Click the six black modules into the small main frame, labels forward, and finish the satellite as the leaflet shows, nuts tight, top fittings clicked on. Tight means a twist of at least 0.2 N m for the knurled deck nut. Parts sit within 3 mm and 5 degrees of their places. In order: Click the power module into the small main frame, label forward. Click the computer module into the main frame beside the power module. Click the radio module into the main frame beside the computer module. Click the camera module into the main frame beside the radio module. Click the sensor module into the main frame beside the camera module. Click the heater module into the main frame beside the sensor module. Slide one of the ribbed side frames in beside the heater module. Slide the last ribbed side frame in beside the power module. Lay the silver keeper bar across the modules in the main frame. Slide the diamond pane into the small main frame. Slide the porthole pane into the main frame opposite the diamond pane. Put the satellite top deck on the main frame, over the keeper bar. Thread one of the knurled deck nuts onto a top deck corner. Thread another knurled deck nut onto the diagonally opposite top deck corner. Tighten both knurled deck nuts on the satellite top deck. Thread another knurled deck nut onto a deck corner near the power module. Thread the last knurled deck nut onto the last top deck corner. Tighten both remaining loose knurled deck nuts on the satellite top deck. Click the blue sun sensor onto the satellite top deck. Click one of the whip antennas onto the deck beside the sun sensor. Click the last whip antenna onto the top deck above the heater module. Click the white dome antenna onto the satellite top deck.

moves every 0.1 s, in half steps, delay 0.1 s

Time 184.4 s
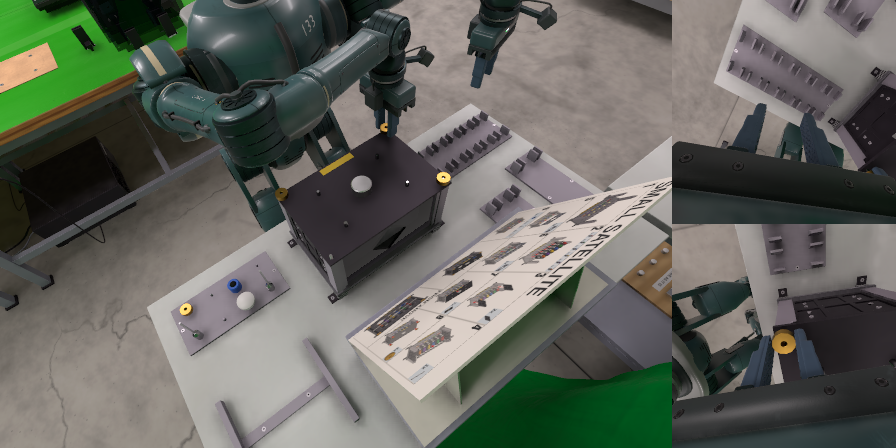C558 R512645400500600501564501423026e463584342 L565635421500600500440500420042e569599494

R500504500500546500500
R500504500500578500500
R500502500500602500500e495476508
R500502500500612500500
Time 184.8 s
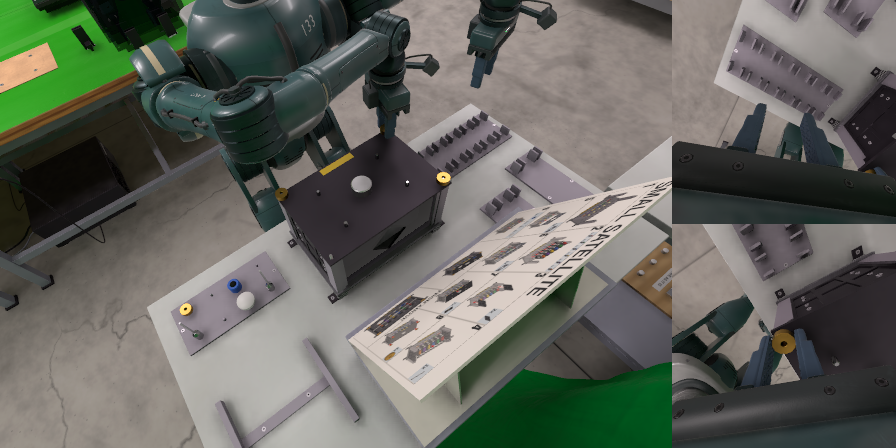C558 R512645400500600501518501402026e463581343 L565635421500600500440500420042e569599494

R500502500500614500500
R502502500500614500500e497470514
R502502498498614502500
R502502498498614502500
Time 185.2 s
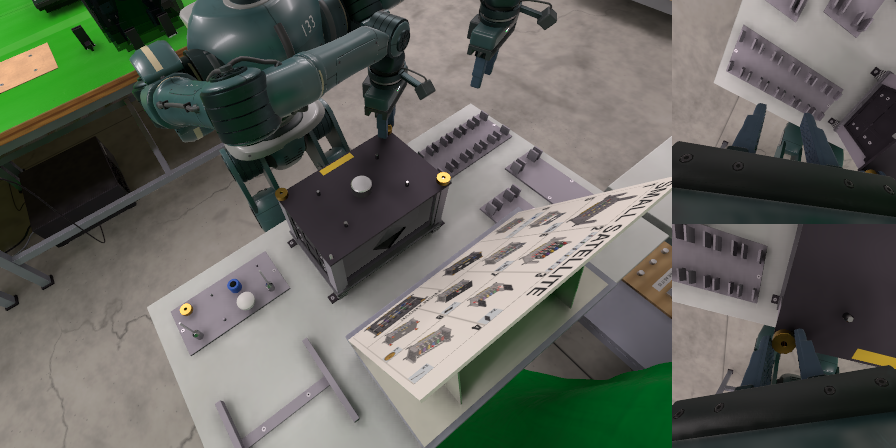C558 R512645400500600501448501415026e462577344 L565635421500600500440500420042e569599494

R502502498498614500500
R502500498498614500500e493464519
R502500498498614500500
R502500498498614500500
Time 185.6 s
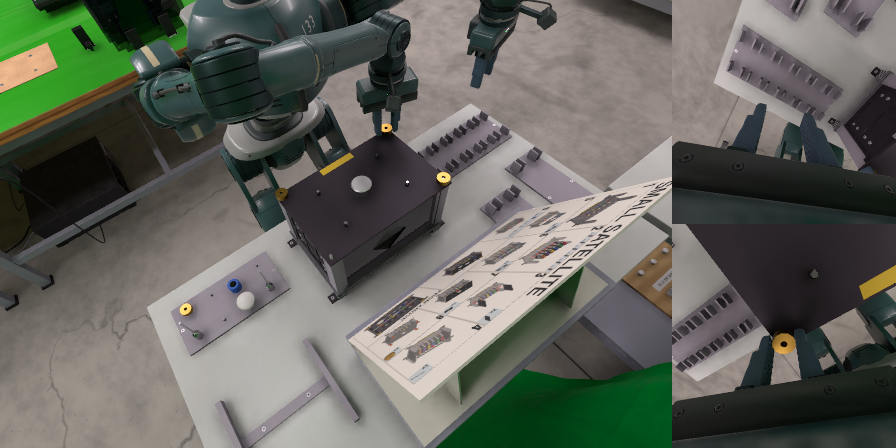C558 R512645400499600501400500492026e460569349 L565635421500600500440500420042e569600494

R502500498500614500500e492460527
R502498500500614500500
R502498500498612500500
R502498500498612500500
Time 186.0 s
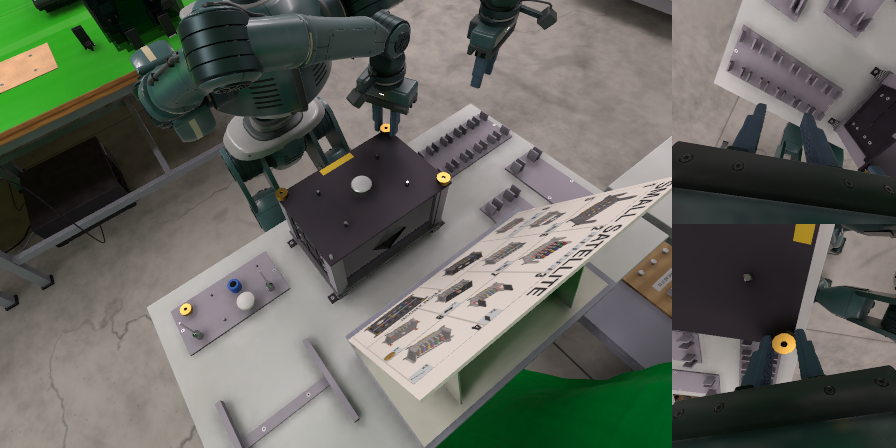C558 R512645400500600501427499568026e459561355 L565635421500600500440500420042e569599494

R502498500500614500500
R502498500500614500500e493462544
R502496500500612500500
R502496500500614500500
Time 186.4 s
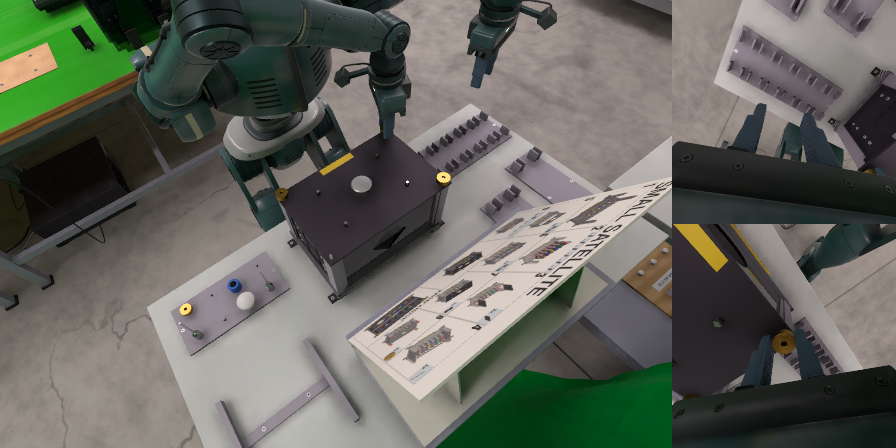C558 R512646400500600502490498600026e457555360 L565635421500600500440500420042e569599494

R502496500500614500500
R502496500500612500500e495480538
R502496500500612500500e499490518
R502496500500614500500e500498504
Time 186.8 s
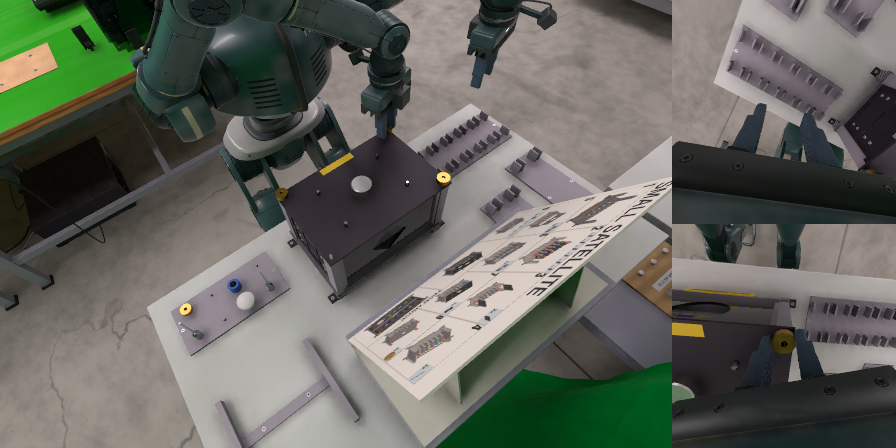C558 R512646400500600501567499574026e456549370 L565635421500600500440500420042e569599494

R502496500500614502500e500500500
R502496500500612502500e500502498
R502496500500610500500e500502496
R504496500500590500500
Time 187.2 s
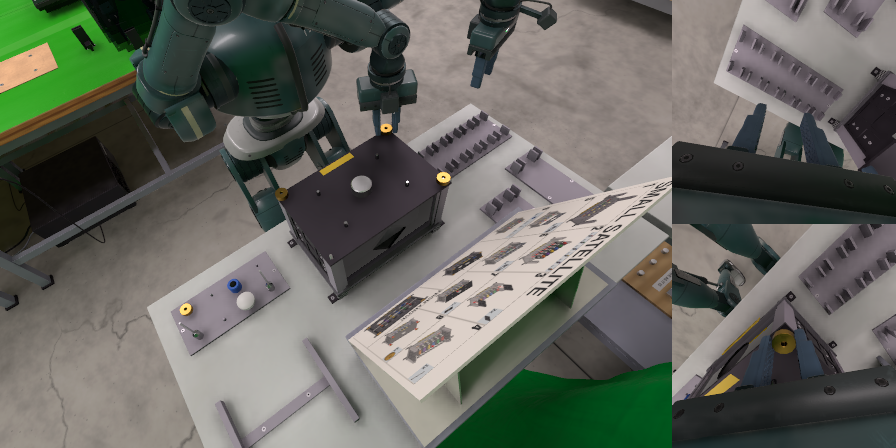C558 R512646400500600501600500491026e456549370 L565635421500600500440500420042e569599494

R504494500500566500500
R504494500500536500500
hold
hold
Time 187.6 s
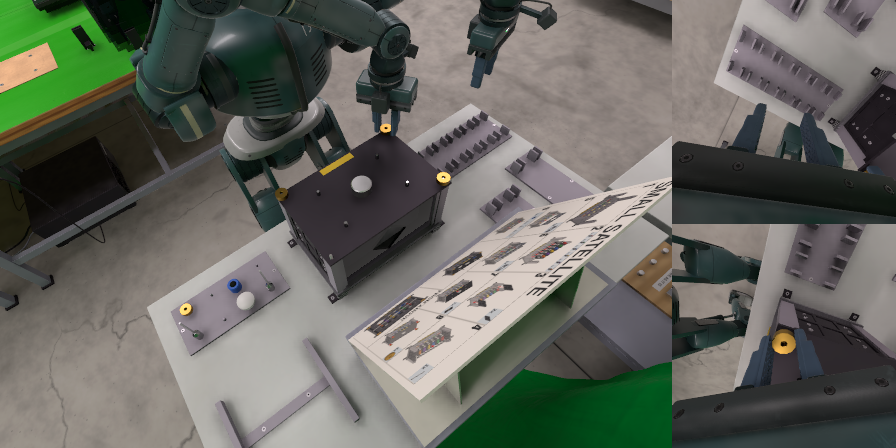C558 R512646400499600501592501461026e456548373 L565635421500600500440500420042e569599494

R504496500500500498515
hold
R500498500500498500500
hold
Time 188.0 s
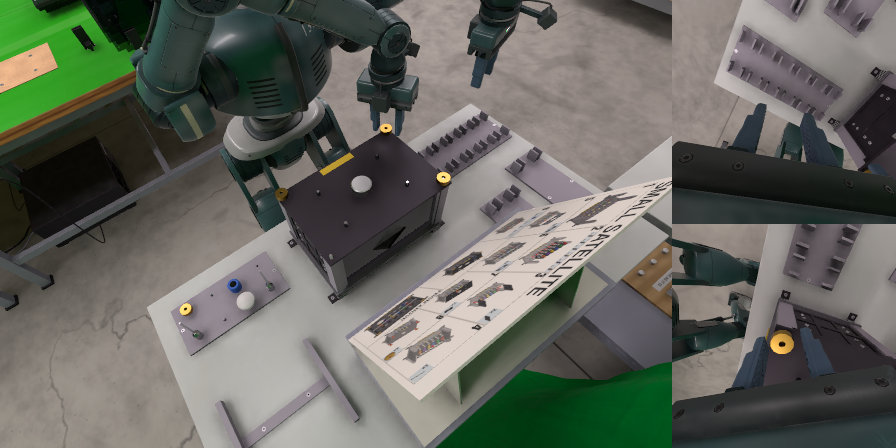C558 R512645400500600501592500460042e455548373 L565635421500600500440500420042e569599494

R498498500
R498486502
R498470500
R490446493500496500500
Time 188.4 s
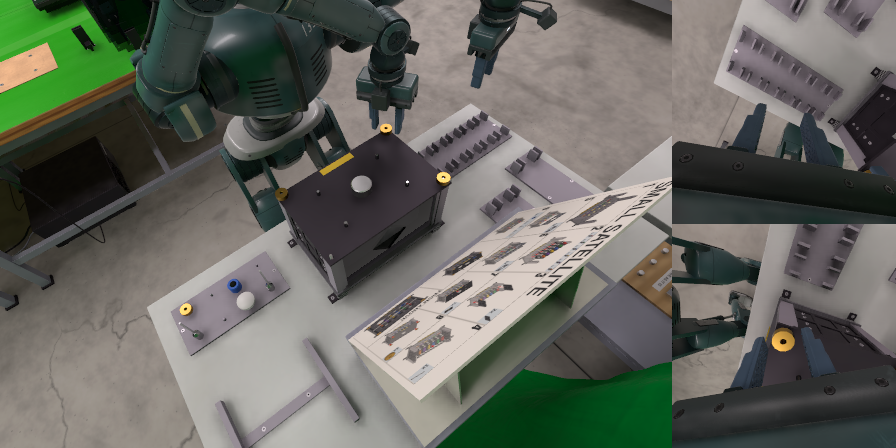C558 R512642400500600501592500461041e454547373 L565635421500600500440500420042e569599494

R475428482500488500500
R447436462500478500500
R420460446500466502500
R407490435500460502500e413492425
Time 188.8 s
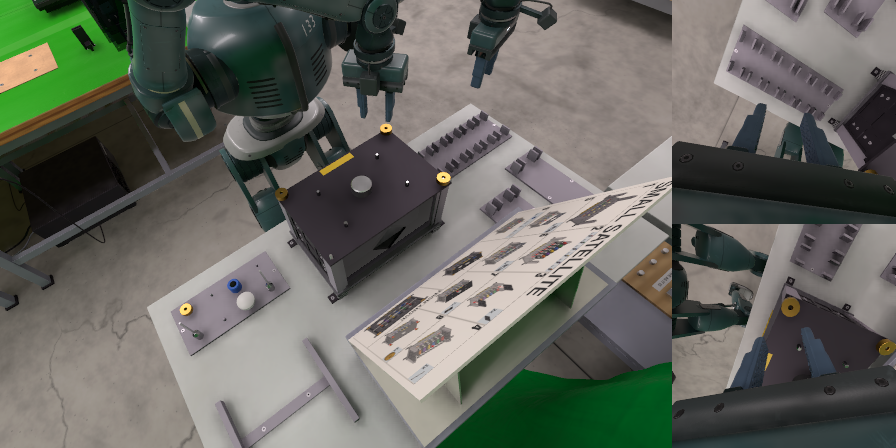C558 R502630392500600501597500476041e440541364 L565635421500600500440500420042e569599494

R403510431500458500500e412504423
R401520430500458500500e409510427
R401520432498458502500e407516433
R399522432498456502500e400526438
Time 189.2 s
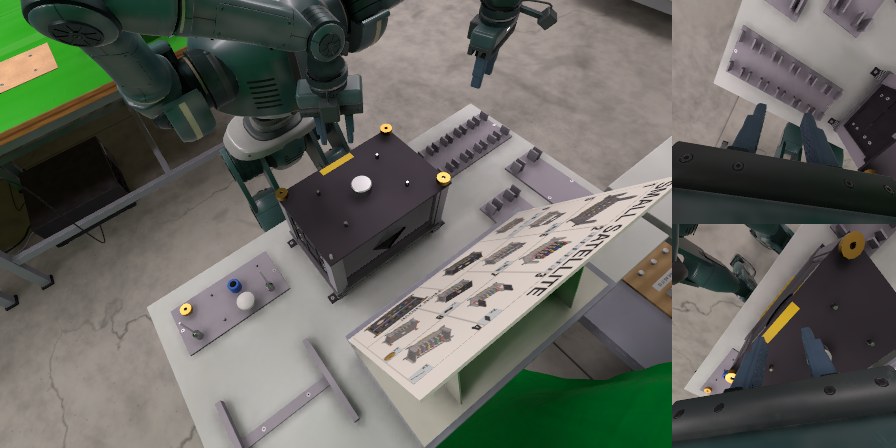C558 R482632377501600501600499506041e420543348 L565635421500600500440500420042e569599494

R401522432500456502500
R401522432500458502500
R401520430500458502500
R401520432498456502500e369584454
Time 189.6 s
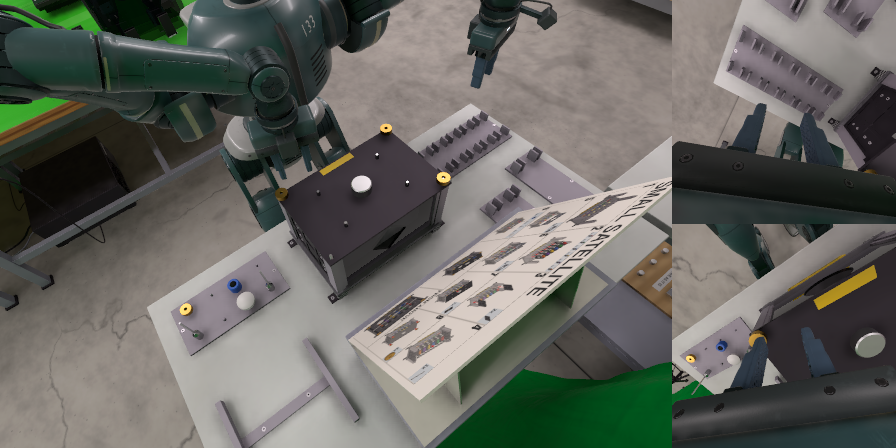C558 R464636364500600501594499533041e403549339 L565635421500600500440500420042e569599494

R401520432498456502500e365610460
R401520428500458502500e365624478
R403520425500458502500e372634500
R401522428498456502500
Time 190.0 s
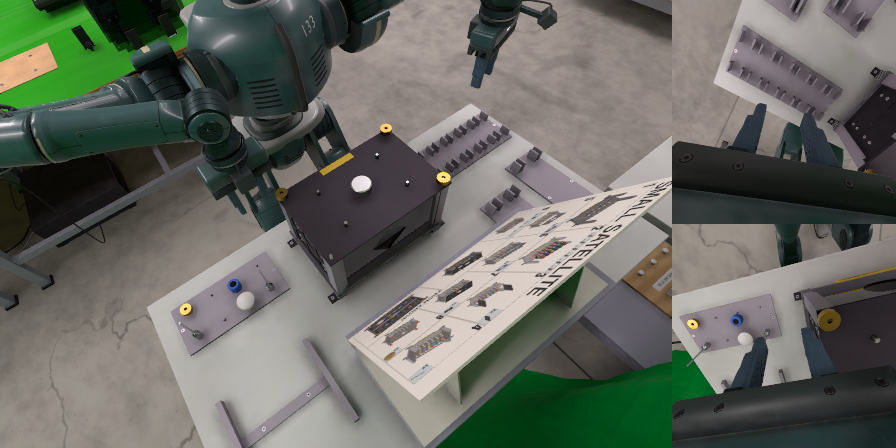C558 R441640347501600500577499564041e367579331 L565635421500600500440500420042e569599494

R399522434498458502500
R398522436500458502500
R399522432500456502500
R403530433498458502500e445594570
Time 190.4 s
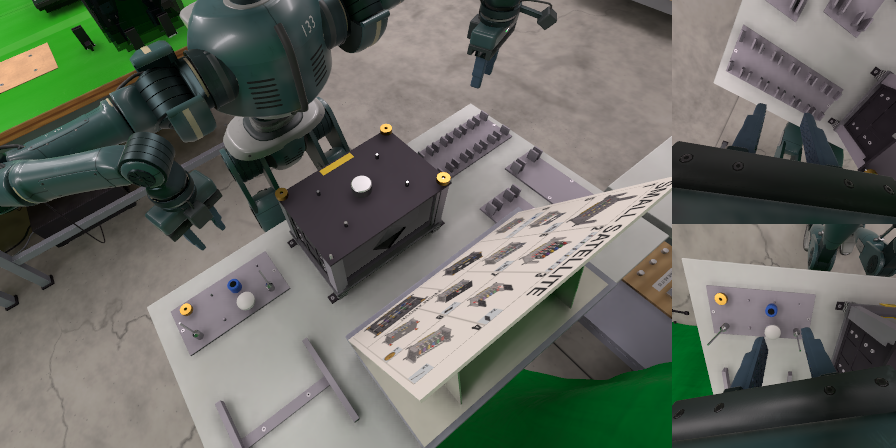C558 R420645332501600500553500585041e347606343 L565635421500600500440500420042e569600494

R405542435498460502500
R412562441500464502500
R426582448500468502500e474530558
R443602460500474502500e480516547
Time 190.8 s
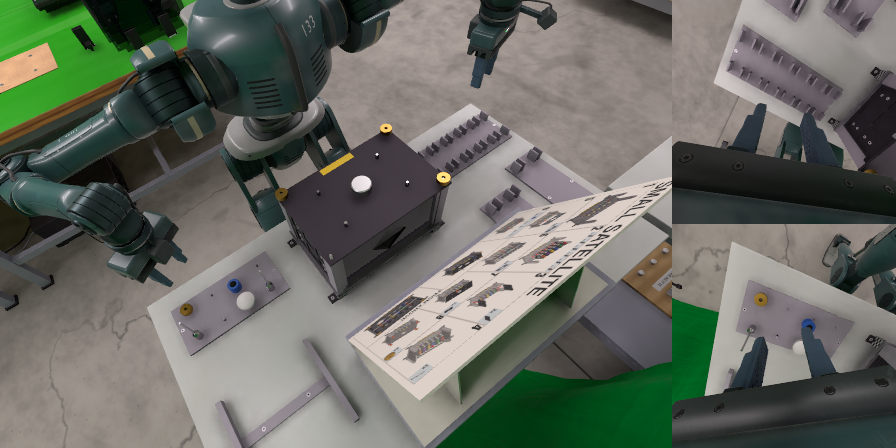C558 R403657320501600500529500596041e339618357 L565635421500600500440500420042e569599494

R460610471498482502500
R477602484498490500500
R488584493e498476498
R496558496e499474492
